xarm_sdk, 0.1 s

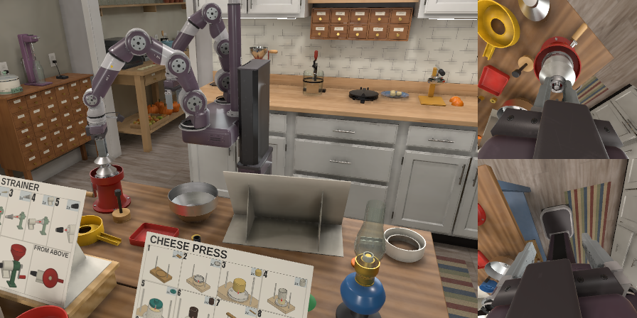R 282 -36 1107, 0 0 -100, 0 -100 0, 94. L 369 422 1021, -1 -1 -100, 50 -87 0, 27. Base. Camera -609 1532 1588, 31 -86 -40, -94 -33 -1
right.set_servo_cartesian([282.1, -35.7, 1106.6, 180.0, 0.0, 0.0])
right.set_gripper_position(850)
left.set_servo_cartesian([369.1, 421.7, 1020.8, -180.0, 0.6, 30.0])
left.set_gripper_position(241)
base.move(0.0, 0.0, 0.0)

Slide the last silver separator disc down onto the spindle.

right.set_servo_cartesian([282.0, -35.9, 1106.7, 180.0, 0.1, 0.0])
left.set_servo_cartesian([369.2, 421.3, 1014.7, -180.0, 0.6, 29.9])
left.set_gripper_position(0)
base.move(0.0, -0.1, 0.0)
